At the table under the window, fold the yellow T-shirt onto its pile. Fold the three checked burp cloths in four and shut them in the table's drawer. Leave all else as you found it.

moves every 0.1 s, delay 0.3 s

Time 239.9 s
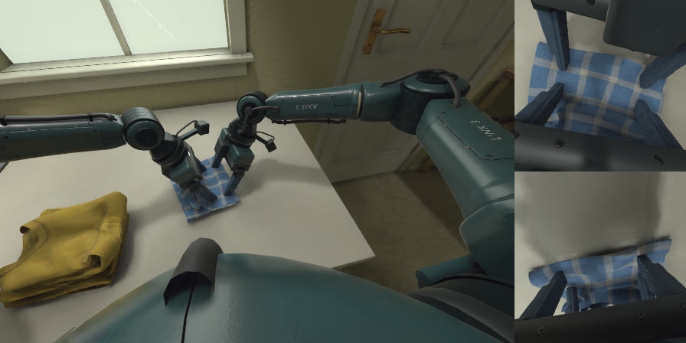C549 R473605333457588481540500408096e568543322 L466605329534593515540500408096e389533278 E486549

L483502493497500507500
R500505499 L484501493496500507500
L484501493496500508500
L483501493497500508500
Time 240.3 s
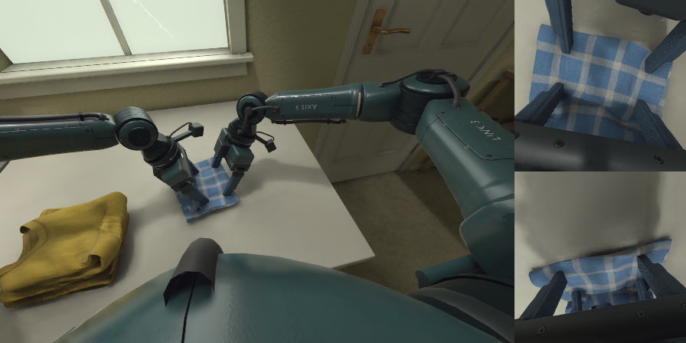C549 R472605333457588481540500408096e568543322 L460605327528595512540500408096e387532276 E486549

L484501493497501507500e499493498
L484501493497500506500e498492497
L484502493497500506500e498493497
L483501493497500507500
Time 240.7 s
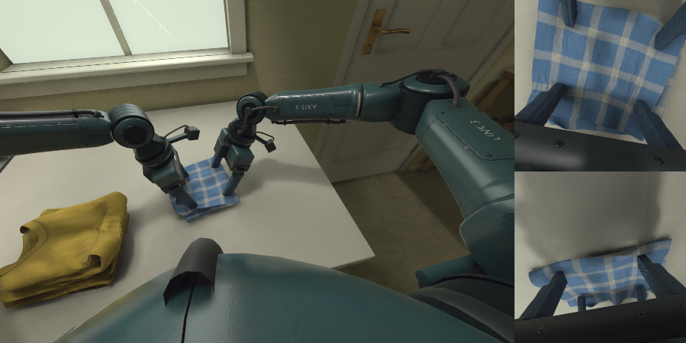C549 R472605333457588481540500408096e568543322 L453605324518598508540500408096e387530276 E486549

L482501493496500508500
L485499494496500507500
L489498495497500506500
L493496497
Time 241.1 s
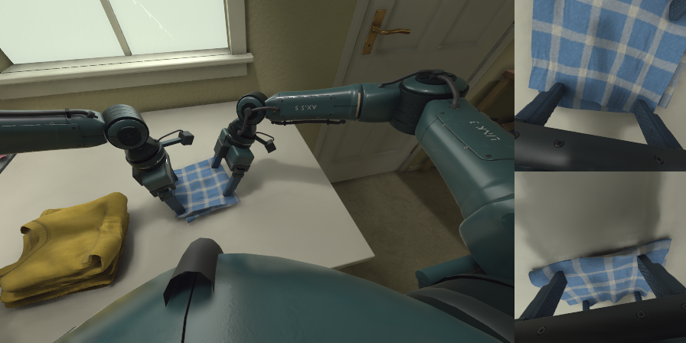C549 R472605333457588481540500408096e568544322 L446606321508600504540500408096e386527275 E486549

L496494499
L498491500
L499488500
L499484500
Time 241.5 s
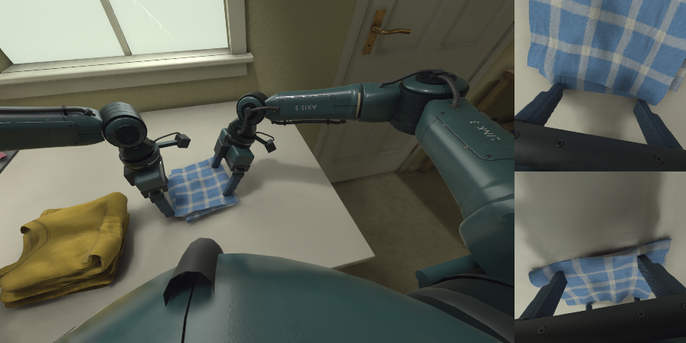C549 R472605333457588481540500408096e568544322 L441605319500600500540500408096e386525274 E486549

L499481500
L499482500
L499483500
L500486501e501491498
